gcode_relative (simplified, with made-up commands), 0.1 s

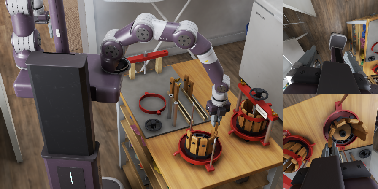R -3 -646 180, 0 -1 -100, -35 94 -1, 11. L 346 225 386, 0 0 -100, 0 -100 0, 94. Base. Camera -1302 -405 1408, 77 6 -64, 8 -100 1

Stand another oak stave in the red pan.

T1 G91 G1 X-0.6 Y-0.2 Z-4.5 A0.0 B0.0 C0.0 S0.0
